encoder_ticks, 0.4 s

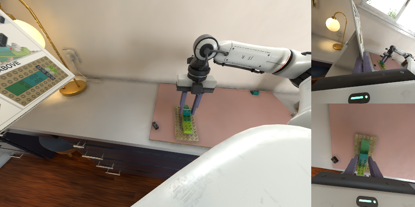R joints 94 77 -86 124 -80 97 -96, 337 -320 78, -7 5 -100, -59 -81 0, 41. L joints 106 121 -65 123 153 -64 -7, 317 329 385, 66 -72 -22, -56 -66 50, 3. Torso joints 268. Base. Camera 140 -41 439, 61 -36 -71, -50 -86 0
3123,2924,1069,3460,1143,3151,955,41,3250,3428,1306,3445,3792,1323,1971,3,268,0,0,2048

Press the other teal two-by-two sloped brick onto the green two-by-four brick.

3150,2919,1097,3450,1179,3192,966,54,3256,3433,1297,3448,3797,1330,1962,0,269,0,0,2048
